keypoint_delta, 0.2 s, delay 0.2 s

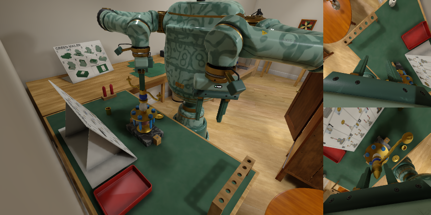R -74 276 599, 0 100 0, -12 0 99, 37. L 143 264 365, 0 100 0, -99 0 12, 50. Base. Camera 546, 1 54 84, 100 -3 0

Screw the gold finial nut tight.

R500500500507499542493499458 L500500500 B500500500
